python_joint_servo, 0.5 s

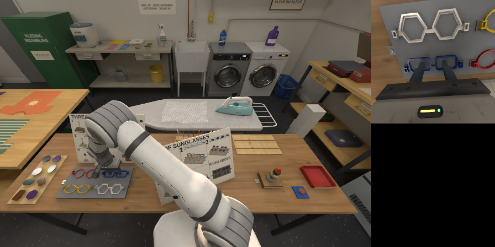R joints -46 53 91 0 35 60, 469 422 876, -1 0 -100, 25 97 0, 45. Torso joints 601. Base. Head -14 44. Camera 3 131 1636, 69 -17 -70, -24 -97 0
arm.servo_j([-0.799, 0.931, 1.594, 0.008, 0.619, 1.041])
arm.gripper.move(0.045)
torso.move(0.601)
base.move(0.000, 0.000, 0.000)
head.move(-0.244, 0.774)

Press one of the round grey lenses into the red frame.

arm.servo_j([-0.718, 0.744, 1.756, 0.006, 0.644, 0.953])
